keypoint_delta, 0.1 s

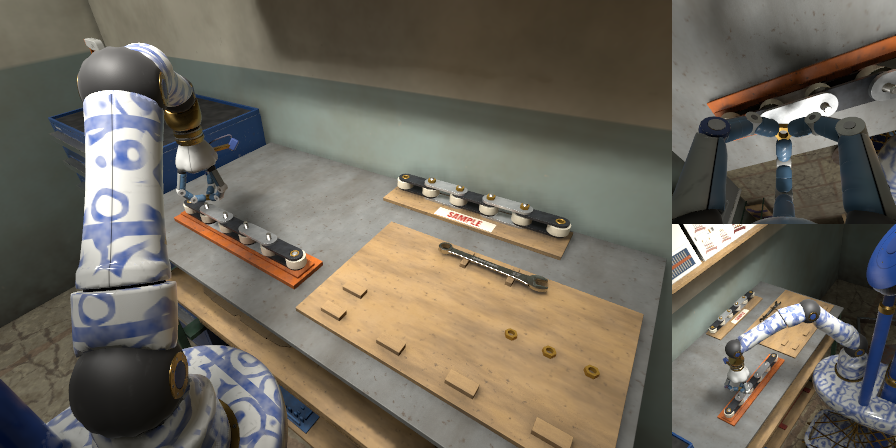R -336 456 779, 1 100 0, 4 0 -100, 12, tips 0 -15 132, 12 7 132, -12 7 132. Base. Camera 542, -4 58 82, 100 7 0

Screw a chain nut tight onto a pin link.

R487506507498500491498501516t500506497i493495495m507495495 B500500500
